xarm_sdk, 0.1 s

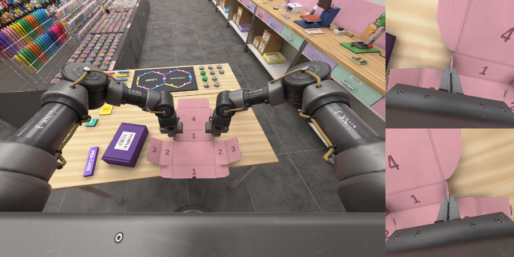R 558 -118 73, 29 0 -96, 1 -100 0, 2. L 555 106 72, 29 1 -96, 1 -100 -1, 2. Base. Head 0 54. Camera 122 0 714, 59 0 -81, 0 -100 0
right.set_servo_cartesian([557.6, -118.4, 72.7, -180.0, -17.1, 0.6])
right.set_gripper_position(16)
left.set_servo_cartesian([554.8, 106.1, 72.2, -179.7, -17.1, 0.6])
left.set_gripper_position(16)
base.move(0.0, 0.0, 0.0)
head.move(0.1, 54.0)

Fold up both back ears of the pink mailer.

right.set_servo_cartesian([543.8, -119.4, 68.8, -180.1, -27.1, 0.7])
right.set_gripper_position(2)
left.set_servo_cartesian([541.0, 106.1, 68.2, -179.8, -27.1, 0.7])
left.set_gripper_position(0)
